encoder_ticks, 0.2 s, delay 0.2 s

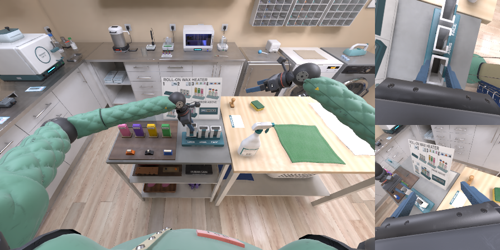R joints 36 63 -30 114 -97 54 -9, 783 -334 1262, 54 59 -60, 71 -71 -6, 110. L joints 60 34 -78 105 -107 70 -23, 706 -20 1035, 0 -38 -92, -100 -1 0, 36. Torso joints 914. Base. Camera 144 -2 1671, 67 1 -74, 2 -100 0
2454,2761,1701,3345,948,2661,1948,110,2733,2436,1162,3248,833,2844,1791,36,914,0,0,2048

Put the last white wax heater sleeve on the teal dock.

2454,2761,1702,3345,948,2661,1948,110,2731,2437,1161,3249,831,2843,1793,24,914,0,0,2048
